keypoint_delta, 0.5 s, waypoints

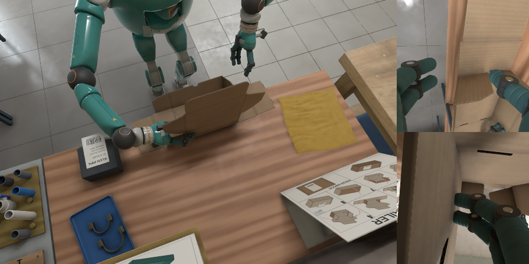R -21 806 317, 88 38 28, -36 16 92, 0, tips 0 -19 143, 12 -3 142, -12 -7 141. L 175 766 566, -1 94 -34, 37 -32 -87, 62, tips 0 40 145, 12 -39 147, -12 -39 147. Base. Camera 1646, 1 93 36, 100 -1 0

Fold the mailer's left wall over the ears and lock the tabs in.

R500516500498505503497504503t500525488i500489494m500489494 L601548531436491487420478494t500500500i500499500m500500500
